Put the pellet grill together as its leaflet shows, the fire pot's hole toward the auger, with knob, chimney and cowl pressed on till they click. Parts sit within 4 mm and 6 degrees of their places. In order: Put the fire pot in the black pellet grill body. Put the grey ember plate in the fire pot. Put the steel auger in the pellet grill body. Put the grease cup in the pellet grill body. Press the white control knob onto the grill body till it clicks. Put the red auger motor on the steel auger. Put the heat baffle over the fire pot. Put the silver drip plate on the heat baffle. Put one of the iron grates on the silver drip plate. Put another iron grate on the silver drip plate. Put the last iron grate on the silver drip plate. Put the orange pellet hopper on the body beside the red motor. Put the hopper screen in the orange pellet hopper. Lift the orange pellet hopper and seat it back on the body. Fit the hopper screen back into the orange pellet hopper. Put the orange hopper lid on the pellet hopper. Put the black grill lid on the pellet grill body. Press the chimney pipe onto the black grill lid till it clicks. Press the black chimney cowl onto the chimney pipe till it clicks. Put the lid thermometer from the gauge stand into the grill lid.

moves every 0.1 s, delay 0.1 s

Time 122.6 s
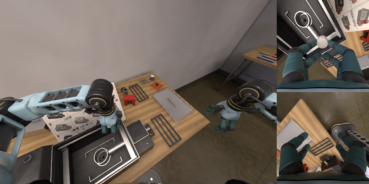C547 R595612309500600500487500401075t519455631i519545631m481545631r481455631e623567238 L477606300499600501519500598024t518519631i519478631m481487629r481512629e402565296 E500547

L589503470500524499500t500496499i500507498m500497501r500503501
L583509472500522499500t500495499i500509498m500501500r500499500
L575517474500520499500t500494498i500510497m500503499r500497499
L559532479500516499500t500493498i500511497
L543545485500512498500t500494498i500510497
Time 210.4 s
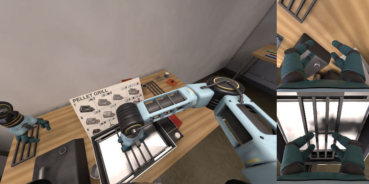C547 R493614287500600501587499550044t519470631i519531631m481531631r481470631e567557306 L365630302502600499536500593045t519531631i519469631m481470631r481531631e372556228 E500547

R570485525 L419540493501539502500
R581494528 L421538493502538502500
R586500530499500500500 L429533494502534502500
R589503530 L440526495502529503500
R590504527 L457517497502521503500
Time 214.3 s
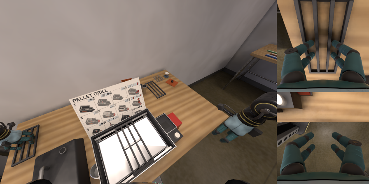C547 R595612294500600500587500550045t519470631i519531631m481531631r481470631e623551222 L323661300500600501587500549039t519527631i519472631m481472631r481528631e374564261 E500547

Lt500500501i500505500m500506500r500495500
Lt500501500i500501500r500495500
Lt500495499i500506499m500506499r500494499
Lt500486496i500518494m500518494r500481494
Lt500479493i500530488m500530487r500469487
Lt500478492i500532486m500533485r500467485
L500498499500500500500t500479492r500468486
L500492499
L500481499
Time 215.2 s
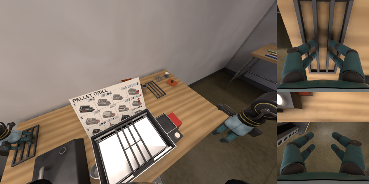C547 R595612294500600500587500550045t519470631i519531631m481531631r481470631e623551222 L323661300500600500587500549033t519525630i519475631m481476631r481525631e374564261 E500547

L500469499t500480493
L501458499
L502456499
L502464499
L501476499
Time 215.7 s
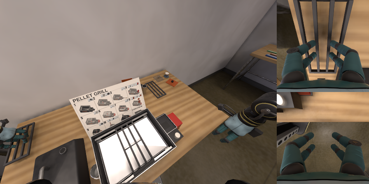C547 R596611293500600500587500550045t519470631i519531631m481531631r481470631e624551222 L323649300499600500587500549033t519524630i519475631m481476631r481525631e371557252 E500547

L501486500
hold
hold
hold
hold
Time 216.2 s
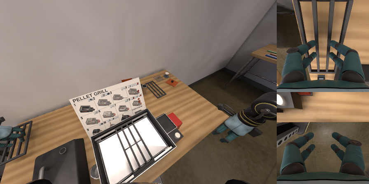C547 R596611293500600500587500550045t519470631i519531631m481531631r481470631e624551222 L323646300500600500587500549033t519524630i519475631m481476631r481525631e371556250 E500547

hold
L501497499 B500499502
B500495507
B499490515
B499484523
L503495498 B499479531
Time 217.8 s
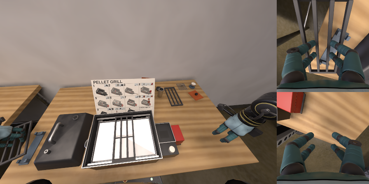C547 R596611294500600500587500550045t519470631i519531631m481531631r481470631e624551223 L323646300500600501587500549033t519524630i519475631m481476631r481525631e371556250 E500547

B500441587
B500440588
B500440588
B500441588
B501442586
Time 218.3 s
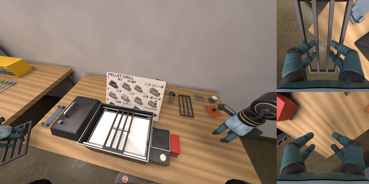C547 R596611294500600500587500550045t519470631i519531631m481531631r481470631e624551223 L323646300500600501587500549033t519524630i519475631m481476631r481525631e371556251 E500547

B500443583
B500445580
B500448577
B500452573
B499455567
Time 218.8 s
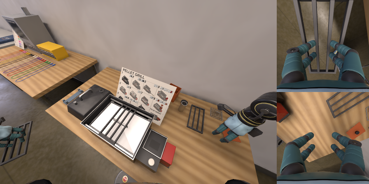C547 R595612294500600500587500550045t519470631i519531631m481531631r481470631e623551223 L323646300500600501587500549033t519524630i519475631m481476631r481525631e371557250 E500547

B499459561
B499463554
B499468548
B499473541
B499478533
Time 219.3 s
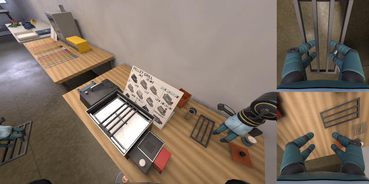C547 R595612294500600500587500550045t519470631i519531631m481531631r481470631e623551222 L323646300500600500587500549033t519524630i519475631m481476631r481525631e370556250 E500547

B499483524
B499488516
B499494509
hold
hold
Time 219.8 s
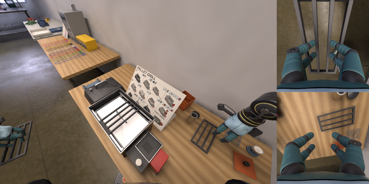C547 R595612294500600500587500550045t519470631i519531631m481531631r481470631e623551222 L323646299500600500587500549033t519524630i519475631m481476631r481525631e371556250 E500547

hold
hold
hold
L503494499
L505491500500501500500
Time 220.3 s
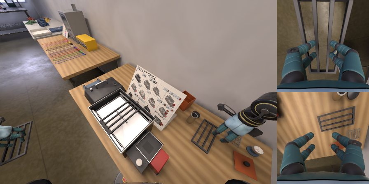C547 R596612293500600500587500550045t519470631i519531631m481531631r481470631e624551222 L323646299500600500587500549033t519524630i519475631m481476631r481525631e371556250 E500547

L514485503500504500500
L525477507500507500500
L540468513500511500500
L553460518500515500500
L563455522500518500500
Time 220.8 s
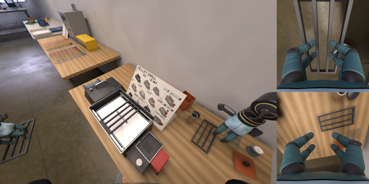C547 R596611293500600500587500550045t519470631i519531631m481531631r481470631e624551222 L333639303500600500592500540033t519524630i519475631m481476631r481525631e370555242 E500547

L570453524500520500500i500532485
L573452525501521500500
L574452525500522500500
L575453525500522499500
L575453525500522499500
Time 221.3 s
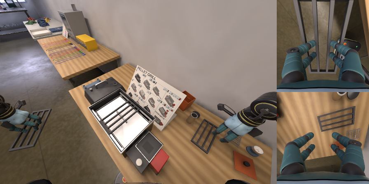C547 R596612293500600500587500550045t519470631i519531631m481531631r481470631e624551222 L359622312499600501599501514033t519524630i519475631m481476631r481525631e370554237 E500547

L576454525500522499500
L577455526500522499500
L578458526500522499500
L579462526499522499500
L581467526499523499500
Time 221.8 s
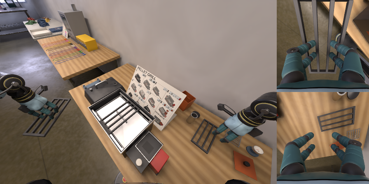C547 R595612293500600500587500550045t519470631i519531631m481531631r481470631e623551222 L387607322499600501599501486033t519524630i519475631m481476631r481525631e370552246 E500547

Re501500500 L582470527500524499500e511487554
L583473527500524499500e516485558
Re500500501 L583474527500524499500e521481560
L583476527500524499500
L583476527500524500500
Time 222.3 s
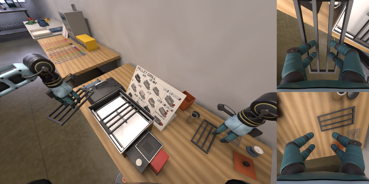C547 R595612293500600500587500550045t519470631i519531631m481531631r481470631e623551222 L418597332500600500590500457033t519524630i519475631m481476631r481525631e376547268 E500547

L583476527500524500500
L582479526500523499500
L575489524500521499500
L564503520501518499500e541495542
L547524514501514499500e531503530
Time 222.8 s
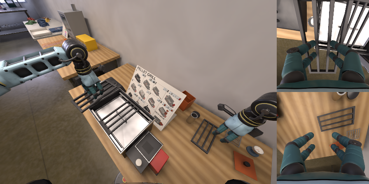C547 R595612293500600500587500550045t519470631i519531631m481531631r481470631e623551221 L446592342499600500574500433033t519524630i519475631m481476631r481525631e391542289 E500547

L531542509501509499500e521511520
L517551504
L508551501
L502539499
L501525498
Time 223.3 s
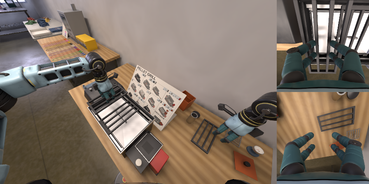C547 R595611293500600500587500550045t519470631i519531631m481531631r481470631e623551221 L455608344500600500569500428033t519524630i519475631m481476631r481525631e397547294 E500547

L500512498
hold
hold
hold
hold
hold
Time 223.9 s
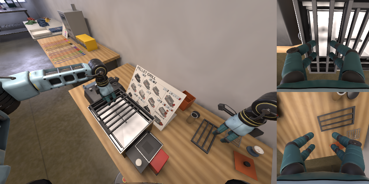C547 R595611293500600500587500550045t519470631i519531631m481531631r481470631e623551221 L455612344500600500569500428033t519524630i519475631m481476631r481525631e397548294 E500547

hold
L499497499500501500500
L498497498
hold
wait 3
L500499499501500499500
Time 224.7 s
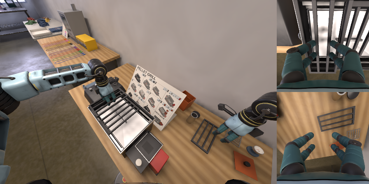C547 R595611293500600500587500550045t519470631i519531631m481531631r481470631e623551221 L454612344500600500568500427033t519524630i519475631m481476631r481525631e396548294 E500547

L501500499502499497500
L501502499504499495500
L501503499505499494500
L500504498505500495500
L500504498
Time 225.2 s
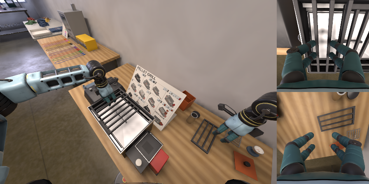C547 R595611293500600500587500550045t519470631i519531631m481531631r481470631e623551221 L455614344506600505569499427033t519524630i519475631m481476631r481525631e394549292 E500547

L498505498
L497504498
L496504498
L496504497
L496504497
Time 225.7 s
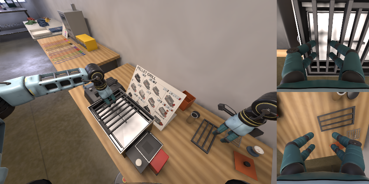C547 R595611293500600500587500550045t519470631i519531631m481531631r481470631e623551221 L454616344507600506569500427033t519524630i519475631m481476631r481525631e393551291 E500547

L497505497
L498505498
L498505498499500501500
L499505498498500502500
L499505499497500503500
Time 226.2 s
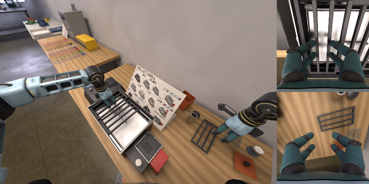C547 R595611293500600500587500550045t519470631i519531631m481531631r481470631e623551221 L454619344506600505569500427033t519525630i519475631m481476631r481525631e393551291 E500547

L500505499496500503500
L500505499496500504500
L500504499
L500504499498500502500
L500503499
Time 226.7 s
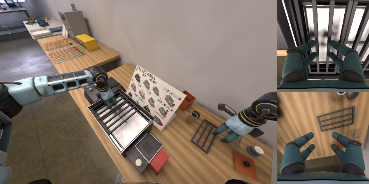C547 R595611293500600500587500550045t519470631i519531631m481531631r481470631e623551221 L454621344502600501569499427033t519525630i519475631m481476631r481525631e396552294 E500547

hold
hold
hold
L499498499
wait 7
Lt500482494i500531486m500530487r500470487
R500501499500501500500 L499499499t500491498i500516495m500515495r500485496
R501503500500504500500 Lt500501500i500499500m500499500r500501500
R503510503500511500500 Lt500502500i500498500m500498500r500502500
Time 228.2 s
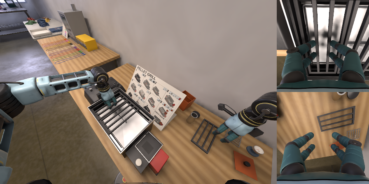C547 R595611293500600500587500550045t519470631i519531631m481531631r481470631e623551222 L454622344501600500569499427033t519525631i519475631m481475631r481525631e397552294 E500547

R506518507500519500500 Lt500504500i500496500m500496500r500504500
R510528512500529500500 L500500499
R514536515500537500500 L500498499
R516542517500543500500 L500489498i500498500m500498500
R517545518501546500500 L498478497r500501500
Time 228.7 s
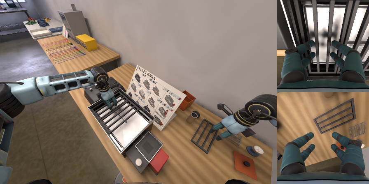C547 R599620297500600499598500521045t519470631i519531631m481531631r481470631e624551227 L454622345501600500569499427042t519529631i519471631m481471631r481529631e397552294 E500547

R518547518501547499500 L491467493t500501500
R518547518501548499500 L481460487m500499500
R518547518501548499500 L466462478
R517545518501547499500 L452468469500500501500
R515540516501541499500 L439479460
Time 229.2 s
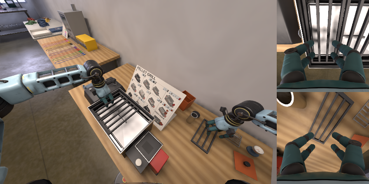C547 R606638304499600499592500460045t519470631i519531631m481531631r481470631e625553238 L448610341501600501569500427044t519530631i519470631m481470631r481530631e388548287 E500547

R512533513501534499500 L431488454
R509523509501525499500 L426496451
R505514506501516499500 L425501449
L426507450
R501503501 L430511452
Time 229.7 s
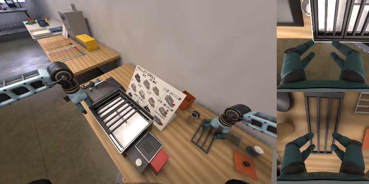C547 R610649309500600499570500429045t519470631i519531631m481531631r481470631e625556245 L422606325501600502569500427044t519530631i519470631m481470631r481530631e373550261 E500547

L439514459
L451514466
L467512477
L480509486
hold
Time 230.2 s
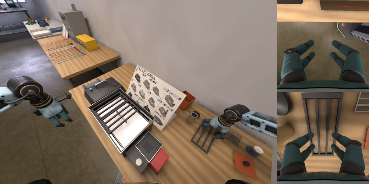C547 R610650309500600500569500427045t519470631i519531631m481531631r481470631e625556245 L402611312501600501569500427044t519530631i519470631m481470631r481530631e370553242 E500547

L496502496
hold
R500499499
hold
hold
hold
